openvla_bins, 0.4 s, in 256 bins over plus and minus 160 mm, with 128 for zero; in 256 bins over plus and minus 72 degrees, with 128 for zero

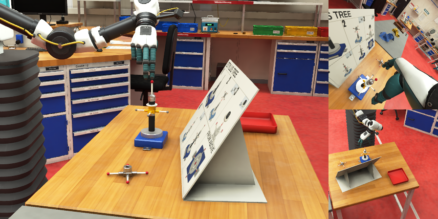R -44 -116 1153, -2 96 28, 0 28 -96, 93, tips 15 -8 124, 24 99 126, 6 101 125, -10 40 67, -22 39 60. Base. Camera 437, 2 -96 -28

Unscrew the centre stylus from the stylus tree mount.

131 155 134 128 141 132 145 128 139 128 128 118 128 128 118 128 128 128 128 128 128 128 128 128 128
